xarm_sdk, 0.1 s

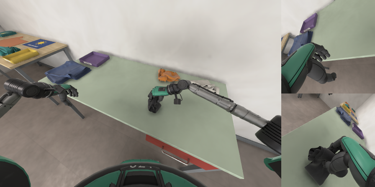R 468 -86 895, 4 16 -99, 31 94 16, 13, tips 15 31 125, 21 59 126, 4 59 126, -12 54 122, -27 55 109. L 428 385 969, -1 0 -100, -100 0 1, 52, tips 15 -13 124, 21 -80 125, 4 -81 125, -13 -81 121, -28 -83 110. Base. Head 0 46. Camera 100 0 1390, 66 0 -75, 0 -100 0
right.set_servo_cartesian([467.8, -85.9, 895.1, 170.7, -0.5, 162.0])
right.set_gripper_position(119)
right.move_thumb(15.3, 30.6, 125.1)
right.move_index(21.0, 58.9, 125.8)
right.move_middle(3.6, 59.3, 125.6)
right.move_ring(-12.2, 53.7, 122.1)
right.move_little(-27.2, 54.8, 109.3)
left.set_servo_cartesian([428.2, 385.1, 968.6, 179.5, 0.2, -90.0])
left.set_gripper_position(464)
left.move_thumb(15.3, -12.9, 124.2)
left.move_index(20.9, -80.1, 125.0)
left.move_middle(4.0, -80.7, 124.9)
left.move_ring(-12.8, -80.6, 121.4)
left.move_little(-27.7, -83.3, 109.6)
base.move(0.0, 0.0, 0.0)
head.move(-0.1, 45.8)

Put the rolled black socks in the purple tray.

right.set_servo_cartesian([467.9, -86.0, 915.7, 171.1, -0.4, 162.1])
right.set_gripper_position(0)
right.move_thumb(15.3, 34.7, 124.1)
right.move_index(21.0, 55.9, 124.8)
right.move_middle(3.6, 57.3, 124.6)
right.move_ring(-12.2, 51.7, 121.1)
right.move_little(-27.2, 53.8, 109.4)
left.set_servo_cartesian([428.1, 385.0, 968.3, 179.5, 0.2, -90.0])
left.move_thumb(15.3, -12.3, 124.3)
left.move_index(20.9, -80.5, 124.7)
left.move_middle(4.1, -80.8, 124.9)
left.move_ring(-13.4, -80.5, 121.5)
left.move_little(-27.6, -83.2, 109.7)
base.move(0.1, 0.1, 0.0)
head.move(0.0, 45.8)
